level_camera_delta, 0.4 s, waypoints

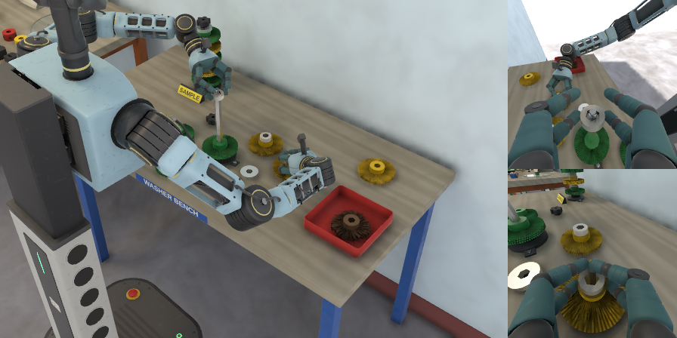R 105 1201 1428, -32 47 82, 93 0 36, 0, tips 19 -12 126, 19 3 123, -19 27 131, -19 -27 131. L -106 995 1486, 45 47 -76, -86 0 -51, 31, tips 19 24 131, 19 -24 131, -19 -23 131, -19 24 131. Base. Camera 1244, 0 66 75, 100 0 0

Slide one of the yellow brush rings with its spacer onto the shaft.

R498457500500500500535t500486505i500522508m500499500r500502500 L500585500500500500499i500500500m500507498r500493498 B500500500
